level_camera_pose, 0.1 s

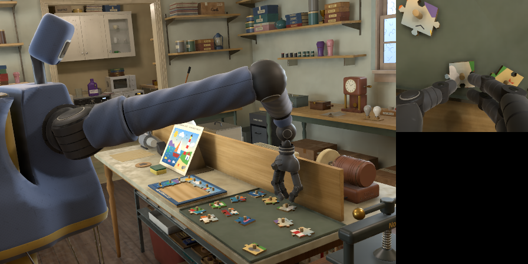R 315 598 1548, -1 100 1, -58 -2 82, 17, tips 0 -20 177, 15 19 178, -15 19 178. Base. Camera 656, -2 20 98, 100 8 0
R579650637499600501442498582017t500500500i500500500m500500500 B500500500

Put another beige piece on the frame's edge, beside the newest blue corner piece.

hold
